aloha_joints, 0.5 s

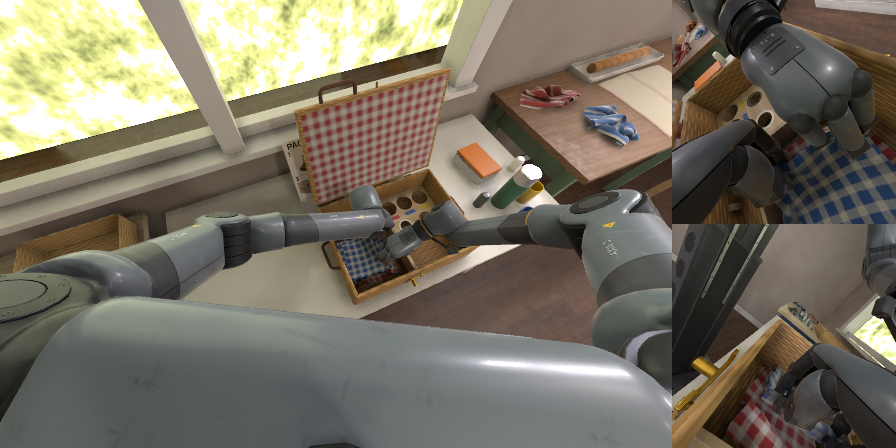R joints 56 42 -122 63 -3 52 30, 388 -134 839, -12 23 -97, -45 85 26, 0, tips 17 41 122, 24 57 125, 6 56 124, -14 43 56. L joints 40 10 -76 66 41 -48 8, 472 -85 836, -13 23 -96, -46 85 27, 0, tips 17 -41 122, 24 -56 125, 6 -55 123, -14 -43 56. Torso joints 866. Base. Head 6 63. Camera 113 6 1600, 45 5 -89, 10 -99 0
[0.696, 0.178, -1.332, 1.153, 0.715, -0.834, 0.132, 0.00, 0.017, -0.041, 0.122, 0.024, -0.056, 0.125, 0.006, -0.055, 0.123, -0.014, -0.043, 0.056, 0.971, 0.726, -2.137, 1.104, -0.057, 0.913, 0.525, 0.00, 0.017, 0.041, 0.122, 0.024, 0.057, 0.125, 0.006, 0.056, 0.124, -0.014, 0.043, 0.056, 0.866, 0.000, 0.000, 0.000, 0.101, 1.098]

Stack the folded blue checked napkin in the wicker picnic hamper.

[0.728, 0.091, -1.341, 1.015, 0.757, -0.821, 0.095, 0.00, 0.022, -0.069, 0.108, 0.022, -0.037, 0.117, 0.006, -0.041, 0.116, -0.013, -0.042, 0.057, 0.928, 0.685, -2.134, 0.986, -0.029, 0.999, 0.489, 0.00, 0.022, 0.071, 0.107, 0.023, 0.040, 0.117, 0.006, 0.041, 0.116, -0.014, 0.043, 0.056, 0.866, 0.000, 0.000, 0.000, 0.100, 1.098]
